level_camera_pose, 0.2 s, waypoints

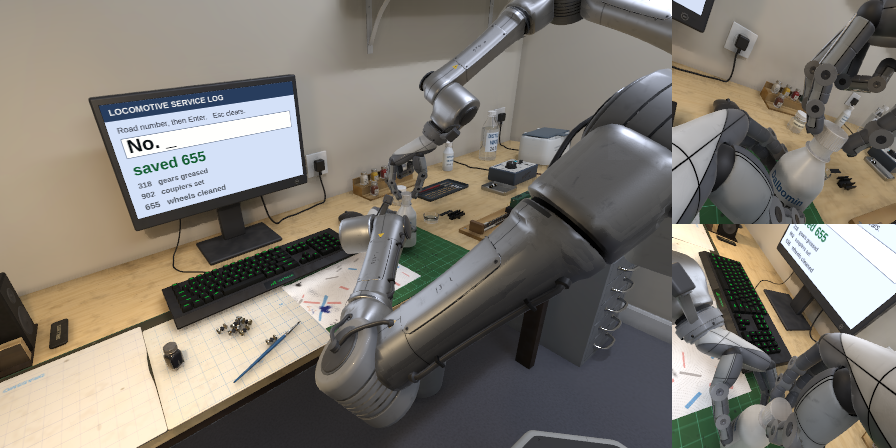R 152 341 852, 0 100 0, -96 0 29, 20, tips 15 31 134, 26 67 136, 7 68 135, -11 46 60. L 148 425 851, 81 42 40, 44 0 -90, 45, tips 13 -19 134, 25 -79 135, 6 -80 135, -11 -77 131. Camera 505, -3 44 90, 100 8 0
R538585463500600500404500529020t500500500i500500500m500500500r500500500 L537606463581542540544500410045t500500500i500500500m500500500r500500500

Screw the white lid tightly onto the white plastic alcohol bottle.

R538587463500600500404500529005t495512497i499495499m500494498r500499501 L537606463581542540544500410030t502465490i498520495m500511497r500505499
